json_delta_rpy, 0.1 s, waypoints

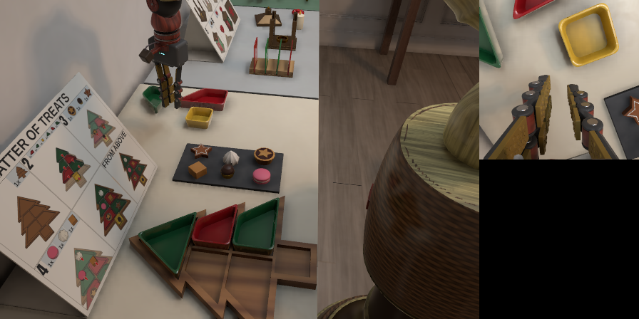R 774 -124 879, 3 0 -100, -99 12 -3, 20. Camera 226 685 1481, 30 -70 -65, -92 -40 1

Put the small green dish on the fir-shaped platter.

{"arm": {"position": {"x": 77.3, "y": -85.7, "z": -6.9}, "rotation": {"roll": -0.4, "pitch": -4.4, "yaw": 10.7}}}
